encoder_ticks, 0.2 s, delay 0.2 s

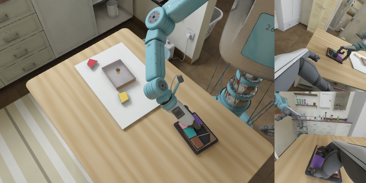R joints 34 42 -47 81 101 -61 -29, 404 -163 857, -45 40 -80, 66 76 1, 26, tips 15 18 124, 15 75 125, 7 44 65. L joints -1 45 -31 132 47 -46 73, 308 70 939, -21 -85 -49, -93 2 36, 96, tips 15 12 123, 21 -106 124, 4 -106 125. Torso joints 373. Base. Camera 879 -169 1667, -50 -26 -82, -46 89 0
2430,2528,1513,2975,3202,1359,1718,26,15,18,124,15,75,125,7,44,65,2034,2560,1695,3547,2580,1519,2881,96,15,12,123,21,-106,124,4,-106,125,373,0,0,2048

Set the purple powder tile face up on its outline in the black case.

2429,2528,1513,2975,3202,1359,1717,27,15,17,124,15,76,125,7,44,65,2034,2560,1695,3546,2580,1519,2881,96,15,12,123,21,-106,124,4,-106,125,373,0,0,2048
